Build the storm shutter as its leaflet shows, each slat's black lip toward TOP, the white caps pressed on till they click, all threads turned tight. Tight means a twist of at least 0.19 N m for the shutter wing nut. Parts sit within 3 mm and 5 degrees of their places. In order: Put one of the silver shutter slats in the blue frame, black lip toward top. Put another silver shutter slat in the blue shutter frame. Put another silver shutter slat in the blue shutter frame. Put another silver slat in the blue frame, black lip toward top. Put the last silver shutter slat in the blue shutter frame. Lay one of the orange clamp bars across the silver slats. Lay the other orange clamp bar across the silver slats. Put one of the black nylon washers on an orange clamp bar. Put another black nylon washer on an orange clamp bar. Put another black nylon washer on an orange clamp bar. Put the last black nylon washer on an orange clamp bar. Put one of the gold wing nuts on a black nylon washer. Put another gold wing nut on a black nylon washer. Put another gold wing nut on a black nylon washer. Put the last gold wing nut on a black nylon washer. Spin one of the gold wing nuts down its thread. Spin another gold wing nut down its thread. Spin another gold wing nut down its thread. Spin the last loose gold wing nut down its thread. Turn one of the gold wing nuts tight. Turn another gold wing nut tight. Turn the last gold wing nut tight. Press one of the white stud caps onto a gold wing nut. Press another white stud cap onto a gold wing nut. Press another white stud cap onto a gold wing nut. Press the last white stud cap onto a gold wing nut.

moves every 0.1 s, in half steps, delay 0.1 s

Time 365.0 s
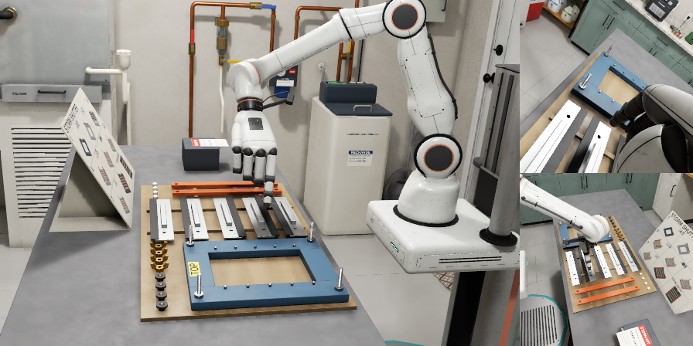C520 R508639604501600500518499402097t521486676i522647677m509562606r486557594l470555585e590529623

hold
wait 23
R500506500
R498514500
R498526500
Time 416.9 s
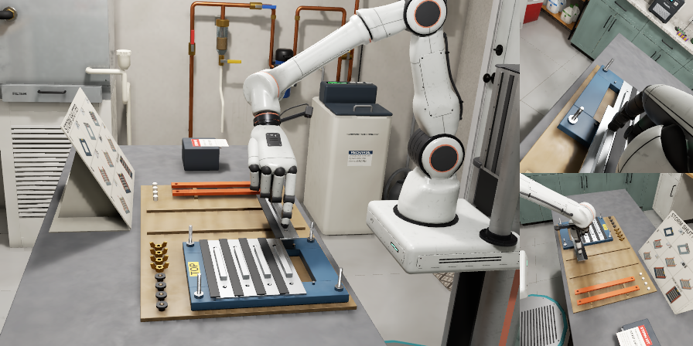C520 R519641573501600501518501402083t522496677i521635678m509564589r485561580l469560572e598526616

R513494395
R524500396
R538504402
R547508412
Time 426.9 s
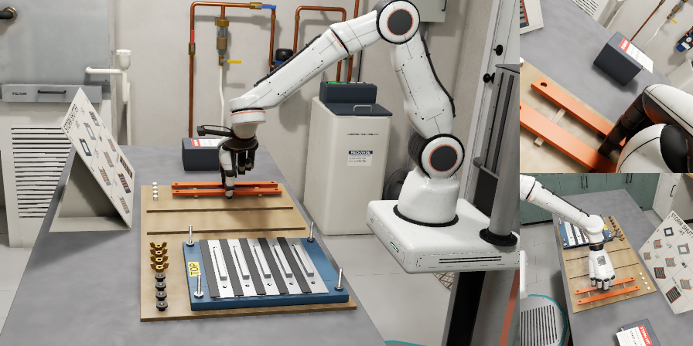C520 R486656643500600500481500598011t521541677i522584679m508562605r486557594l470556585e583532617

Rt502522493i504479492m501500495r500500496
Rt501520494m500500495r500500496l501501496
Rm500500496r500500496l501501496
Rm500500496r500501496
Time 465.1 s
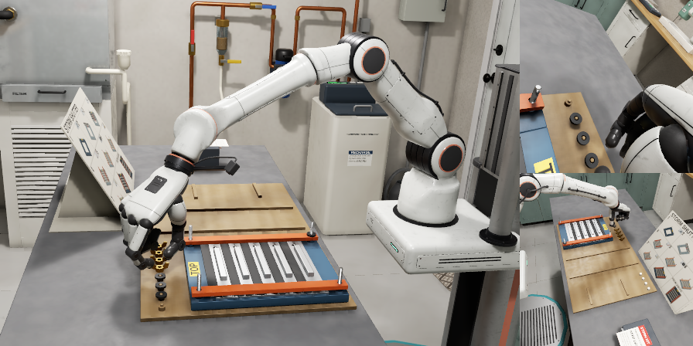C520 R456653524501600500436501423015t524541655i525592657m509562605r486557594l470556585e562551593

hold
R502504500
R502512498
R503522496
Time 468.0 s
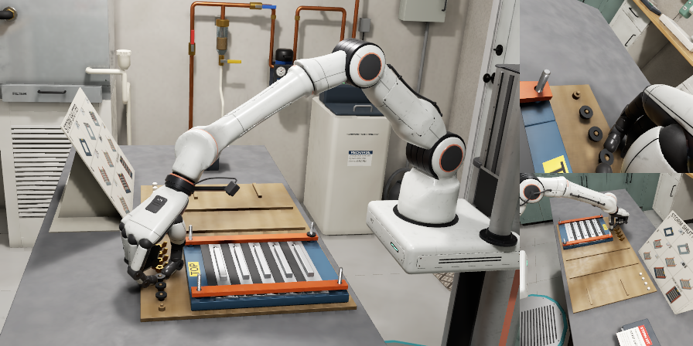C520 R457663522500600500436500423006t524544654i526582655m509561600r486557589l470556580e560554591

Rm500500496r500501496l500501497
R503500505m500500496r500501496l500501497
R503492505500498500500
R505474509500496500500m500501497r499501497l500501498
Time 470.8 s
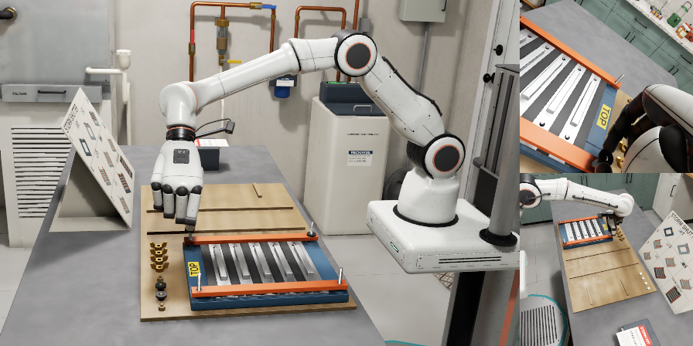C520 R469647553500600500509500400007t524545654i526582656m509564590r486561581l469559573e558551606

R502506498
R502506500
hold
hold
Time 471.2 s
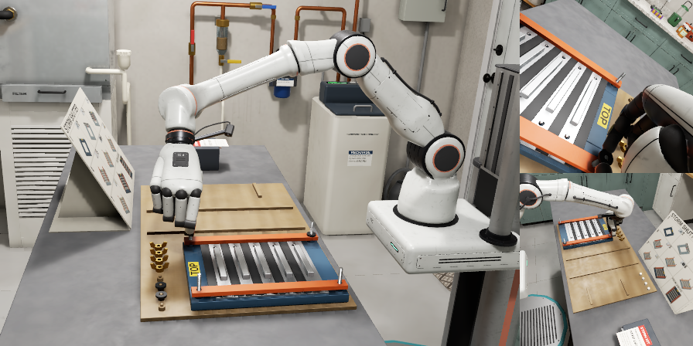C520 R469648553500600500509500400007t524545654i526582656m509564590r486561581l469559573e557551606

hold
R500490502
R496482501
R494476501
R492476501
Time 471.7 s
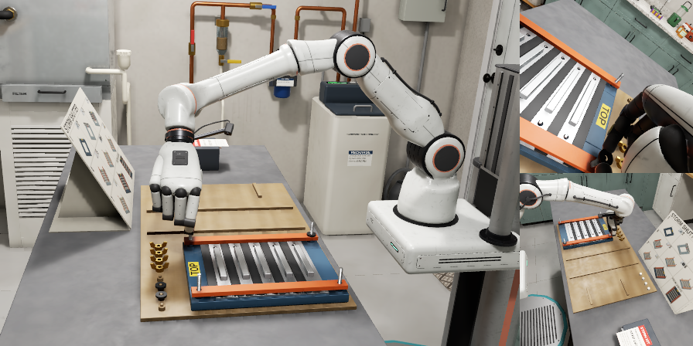C520 R468647553500600500509500400007t524545654i526582656m509564590r486561581l469559573e557551606

R492482501
R494492501
R498498502
hold
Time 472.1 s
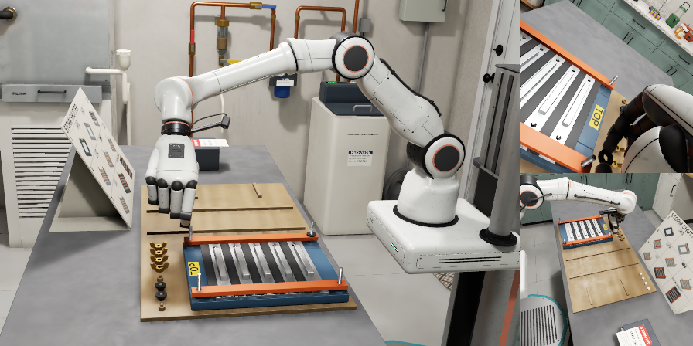C520 R466643552500600500509500400007t524545654i526582656m509564590r486561581l469559573e557552606

hold
R510502503
R517506506
R517508506
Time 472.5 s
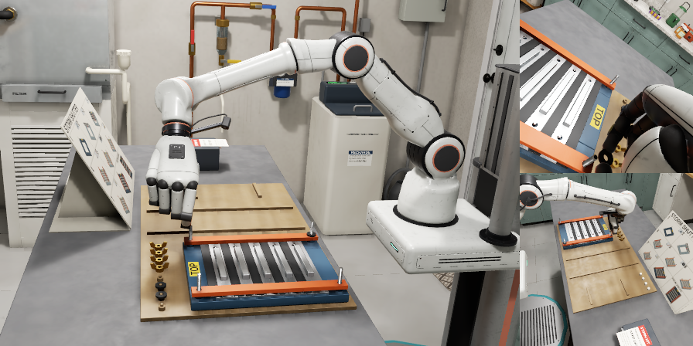C520 R468644553500600500509500400007t524545654i526582656m509564590r486561581l469559573e558551606

R512508504
R506508499
R501508496
R499506496
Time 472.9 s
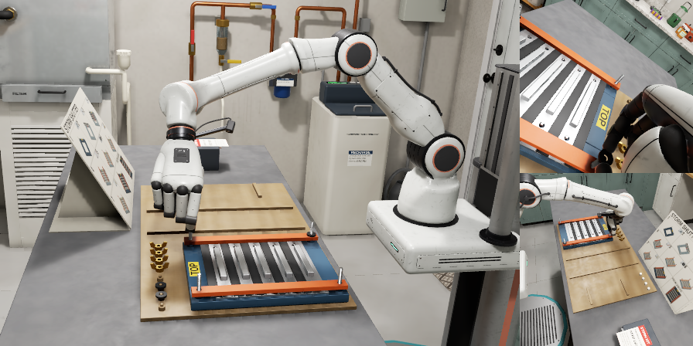C520 R469646553500600500509500400007t524545654i526582656m509564590r486561581l469559573e558551606

R498506498
R500506498
R502506500
hold
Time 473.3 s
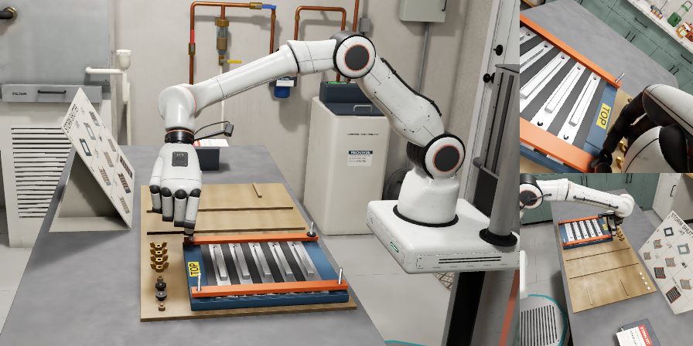C520 R468648552500600500509500400007t524544654i526582656m509564590r486561581l469559573e557552606

hold
hold
R500488502
R498480502
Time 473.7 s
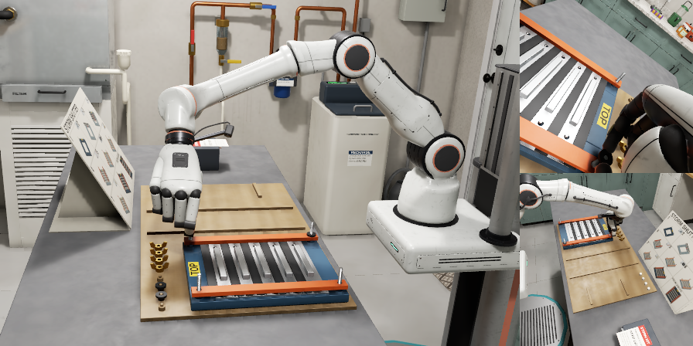C520 R468648552500600500509500400007t524544654i526582656m509564590r486561581l469559573e557551606

R494474501
R492476503
R492486503
R494496503
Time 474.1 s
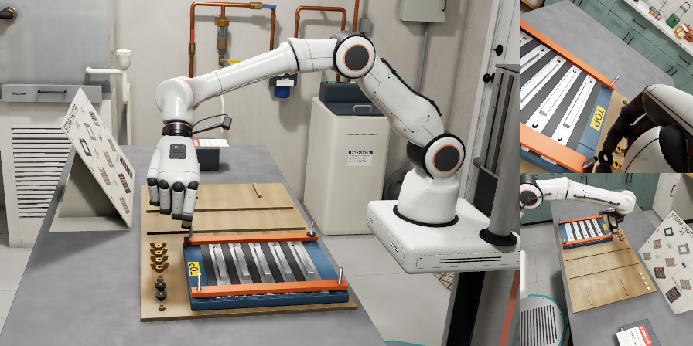C520 R466643552500600500509500400007t524544654i526582656m509564590r486561581l469559573e557552606

hold
hold
R502496500
hold
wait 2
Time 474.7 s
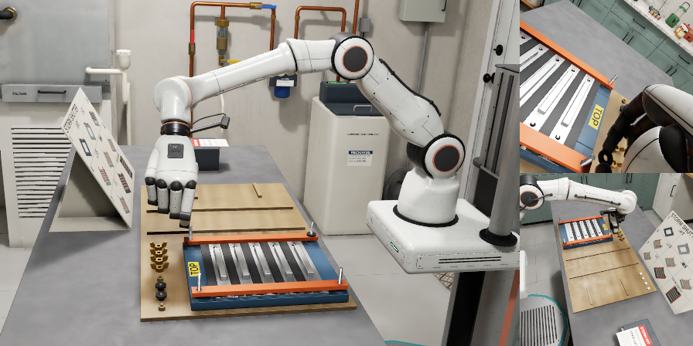C520 R466643552500600500509500400007t524544654i526582656m509564590r486561581l469559573e556552606

R509502505
R517506508
R517508506
R512510504
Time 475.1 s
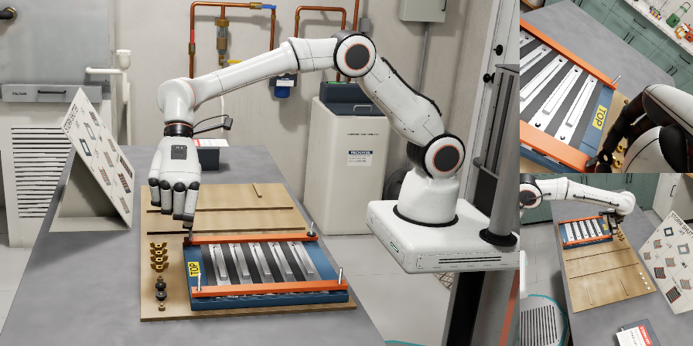C520 R468644553500600500509500400007t524544654i526582656m509564590r486561581l469559573e558551606

R504508499
R500506498
R500506498
R500506498
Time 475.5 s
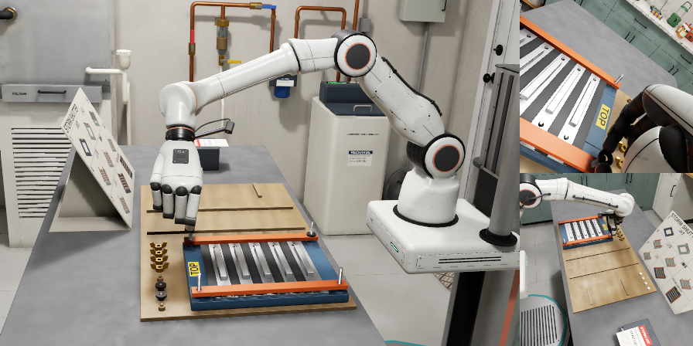C520 R469647553500600500509500400007t524544654i526582656m509564590r486561581l469559573e558551606

R500506498
R500506500
hold
hold
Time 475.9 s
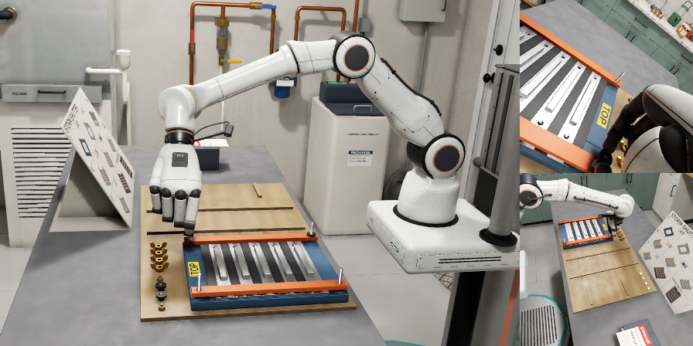C520 R468648552500600500509500400007t524544654i526582656m509564590r486561581l469559573e557552606

hold
R500490502
R498482502
R494476501
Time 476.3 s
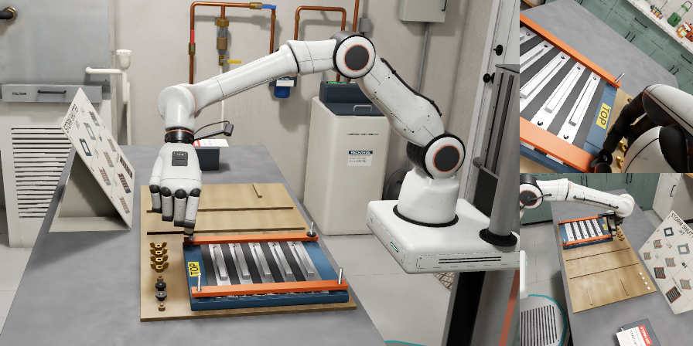C520 R468647552500600500509500400007t524544654i526582656m509564590r486561581l469559573e557552606

R492476501
R494484501
R496492501
hold
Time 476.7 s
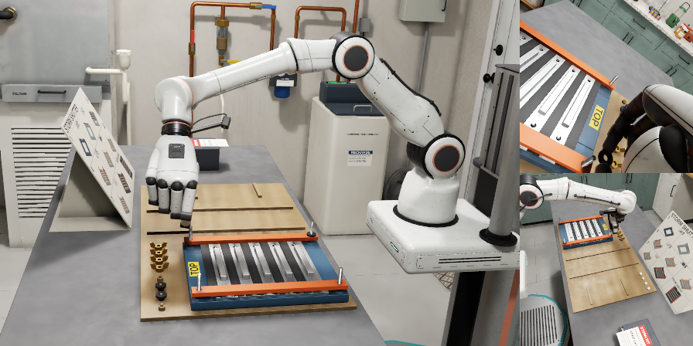C520 R466643552500600500509500400007t524544654i526582656m509564590r486561581l469559573e557552606

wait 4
R500498500
hold
hold
hold
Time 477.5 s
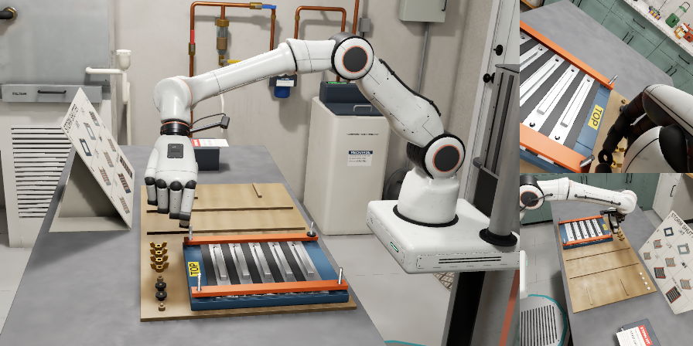C520 R466643552500600500509500400007t524544654i526582656m509564590r486561581l469559573e556553606

R512502504
R519506507
R519508507
R513510506
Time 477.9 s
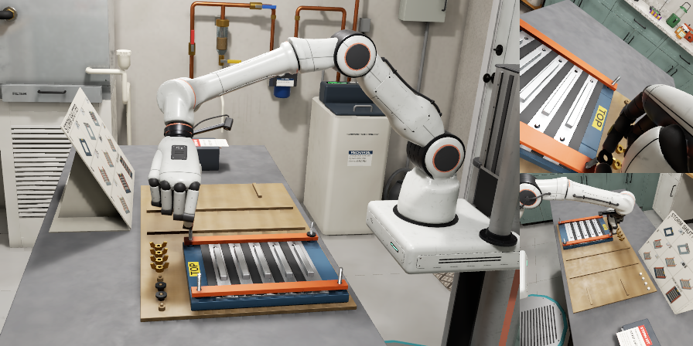C520 R469645553500600500509500400007t524544654i526582656m509564590r486561581l469559573e558550606

R506508501
R502506498
R499506496
R498506498
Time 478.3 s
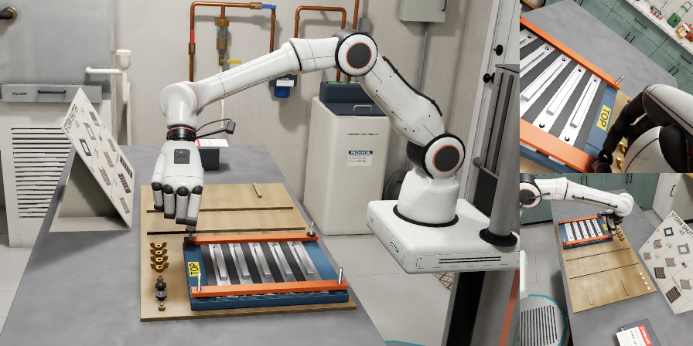C520 R469646553500600500509500400007t524544654i526582656m509564590r486561581l469559573e558550606

R500506498
R502506500
hold
hold
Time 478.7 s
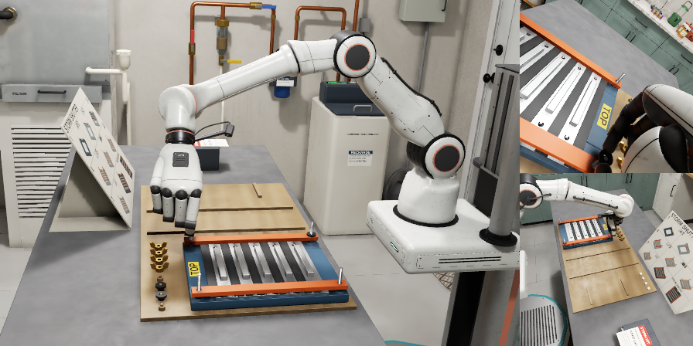C520 R469648552500600500509500400007t524544654i526582656m509564590r486561581l469559573e557551606

hold
R502504502
R502510502
R502516500
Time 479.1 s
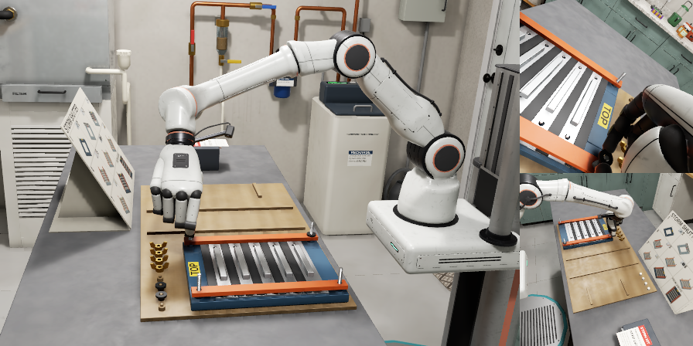C520 R469649552500600500509500400007t524544654i526582656m509564590r486561581l469559573e557551606

R502518500
R502514500
R502508500
hold
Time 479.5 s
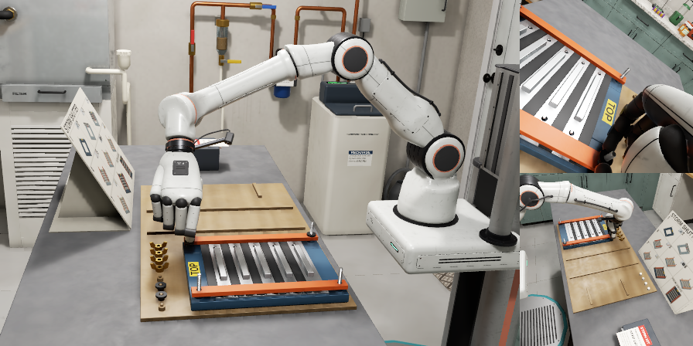C520 R469653552501600500509500400007t524544654i526581656m509564590r486561581l469559573e556553605

hold
hold
Rt501502500i500498499
Rt500501500i500499500
Rt500499500i500501500
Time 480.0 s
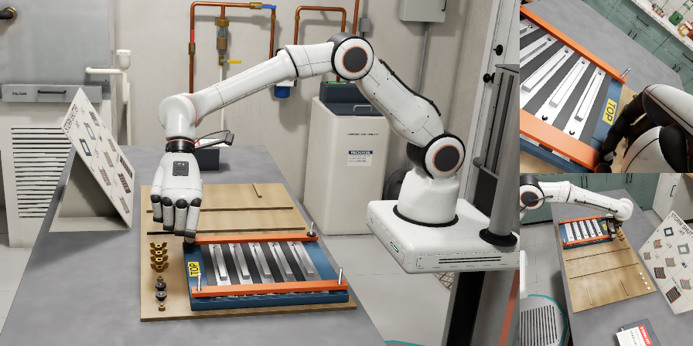C520 R469653552500600500509500400008t524544655i526582656m509564590r486561581l469559573e556553605

R502498502t500498500i500502500
Rt500498499i500503499
Rt500497500i500503500
Rt500496500i499508500m500499506r500499502l500499502
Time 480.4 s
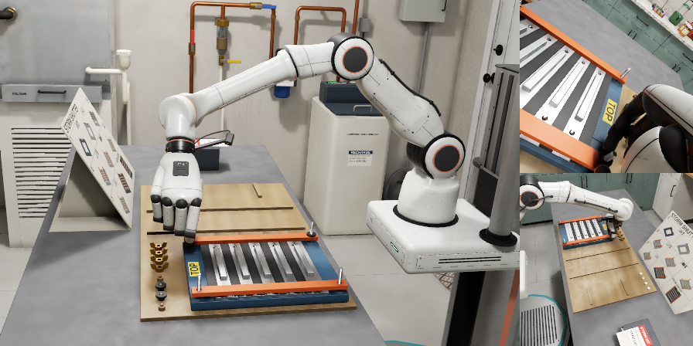C520 R469653552500600500509500400012t524541655i526584656m509564590r486561581l469559573e556553605

Rt500498500m500498510r500500505l501497507
Rt500501500m499498510r500497508l500499505
Ri499502500m499500508r500499506l500499502
R502492500l500500502
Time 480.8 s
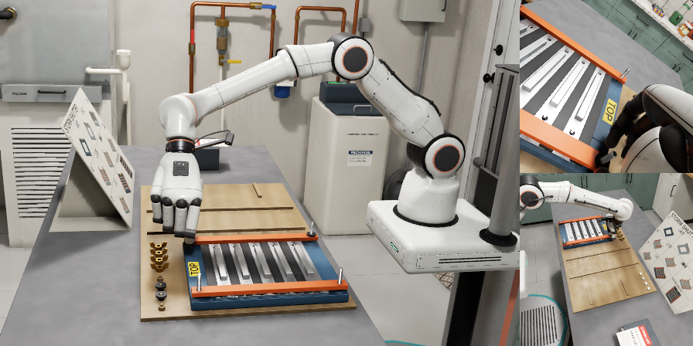C520 R469653552500600500509500400016t524540655i525592656m509561601r486558588l469557579e556553605

R502482502m500500503r500500503
R500466498r500500503l501500502
R499452492500504500500l500500502
R493444475500516500500r500499502l500500502
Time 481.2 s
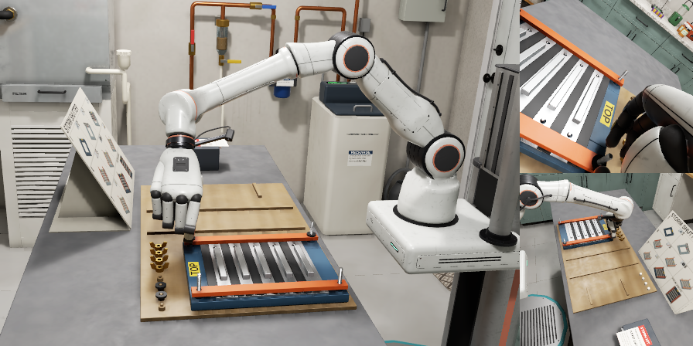C520 R469649552500600500509500400016t524540655i525593656m509561605r486558591l469557581e557552606

R487448450500532500500l500500502
R480460427500544502500r500499502
R474476408500554502500l501499501
R473500403500558502500l501499501
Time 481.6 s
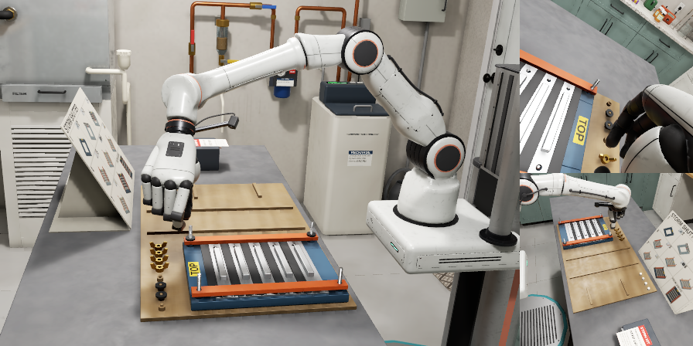C520 R466639541501600500487500401016t524540655i524593656m509561605r486557593l469557583e561548602

R473526405499558504500l501499501
R475546416499550506500
R479558431497540506500
R487554452497530506500
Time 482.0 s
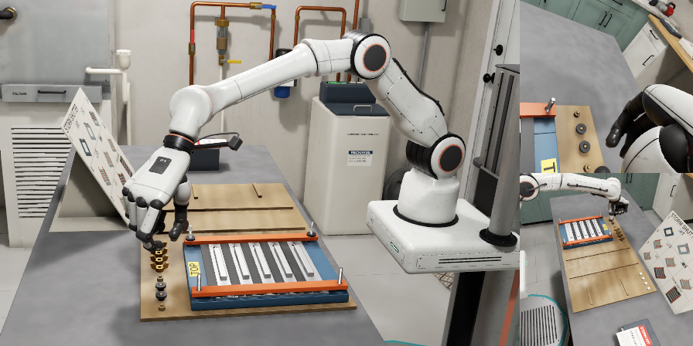C520 R460644521502600501448502415016t524540655i524593656m509561605r486557594l470555584e563550593

R493536475499516506500
R499518492499506506500
hold
hold
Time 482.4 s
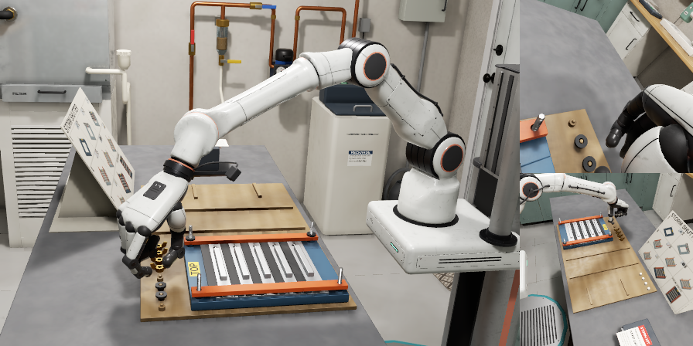C520 R457652514501600501436501423015t524541655i524593656m509561605r486557594l470555584e562553589

hold
R502504500
R502512500
R504522499
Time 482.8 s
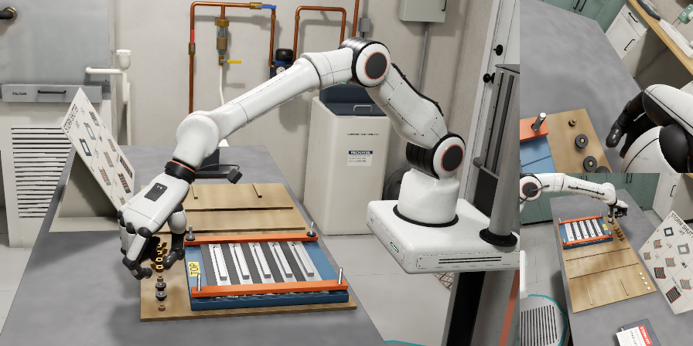C520 R458653514500600500436500423016t524541655i524593656m509561605r486557594l470555584e562553588

R506526499
R506526499
R504522501
R504520501
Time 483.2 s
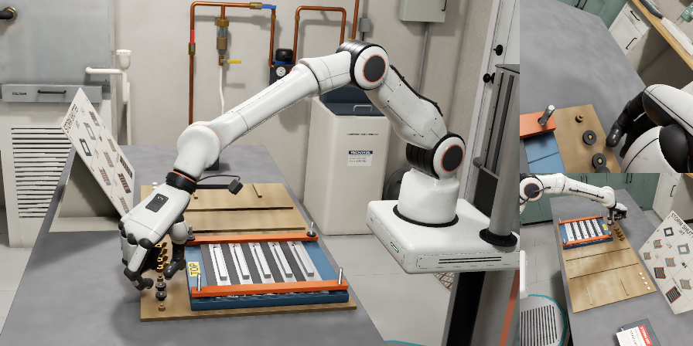C520 R458659513500600500436500423015t524541655i524593656m509561605r486557594l470555584e561555588

R502516500
R502510502
R502506502
hold
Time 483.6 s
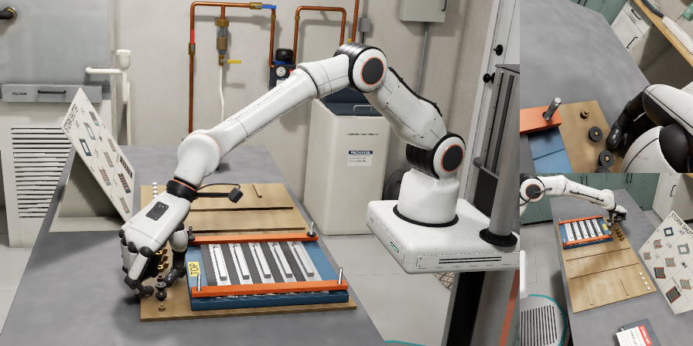C520 R458662513500600500436500423015t524541655i525592656m509561605r486557594l470555584e560556587

hold
Rt500503500i500498501
Rt500505500i500496501
hold
R503506505t500498500i500496501
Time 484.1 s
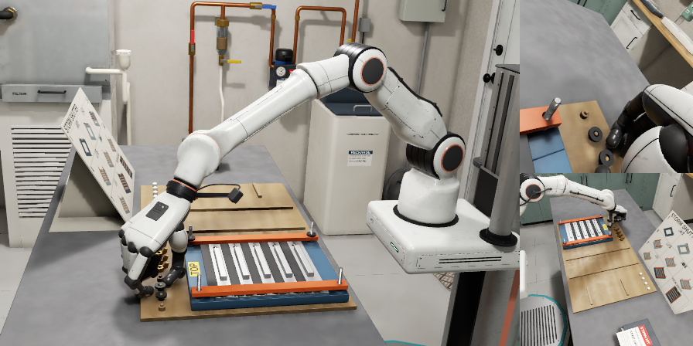C520 R458662513499600500436499423011t524543655i525590656m509561605r486557594l470555584e560556587

Ri500496501
Ri500496501
Ri500496501
Ri500496501
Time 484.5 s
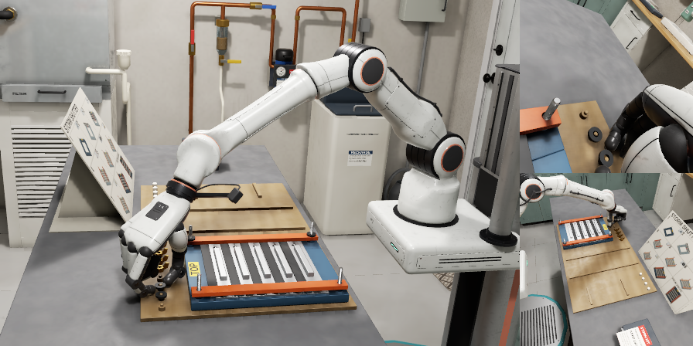C520 R458662513499600500436499423011t524541655i525586656m509561605r486557594l470555584e560556587

Ri500496501
Ri500496501
Ri500496501
Ri500496501
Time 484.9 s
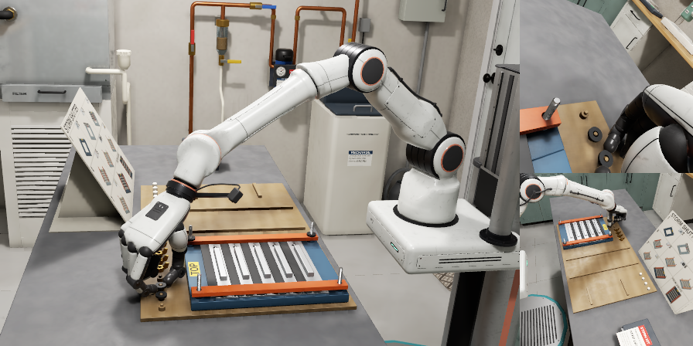C520 R458662513499600500436499423010t524541655i526582656m509561605r486557594l470555584e560556587

Rt500504499i500499500
Rt501507499i501499499m500501498r500500497l500500498
Rt501507498i501498498m500500495r500500496l501500496
Ri500497499r500500496
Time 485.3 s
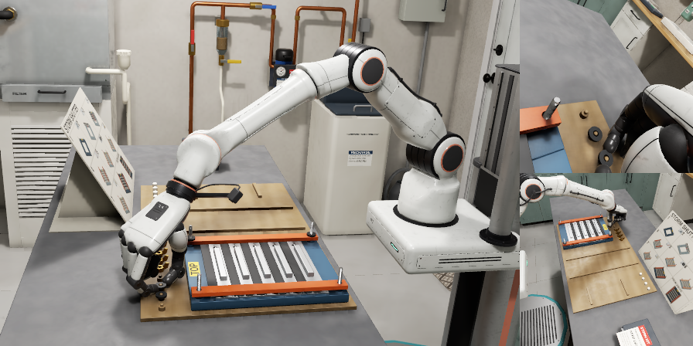C520 R458663513499600500436499423008t524543654i526581656m509562603r486557593l470555583e560556587

Rm500500495r500500496l501501496
Rt501504499m500500496r500500496l501501496
Rm500500496r500500496
R502502502m500500496r499501496l500501497
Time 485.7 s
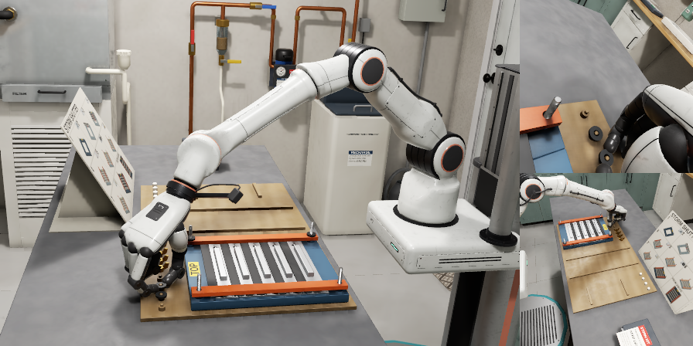C520 R458663513500600500436500423007t524544654i526581655m509562596r487557587l471556577e560556587

R504496503m500500496r499501496l500501497
R506484501500496500500m500501496r500501496l500501497
R513468494500486500500
R520452487500476500500i501496498m500502498r500502498l500501499
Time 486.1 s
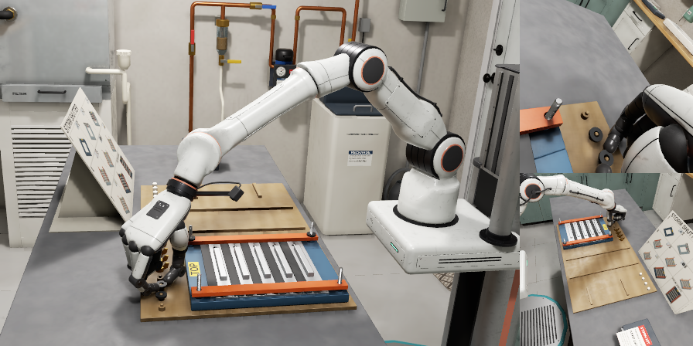C520 R459661513500600500438500421007t524544654i526582656m509562592r486558582l470558574e561555587

R533448478500460498500
R543450470500446498500
R547452466498440498500r499502499
R547454466498440498500
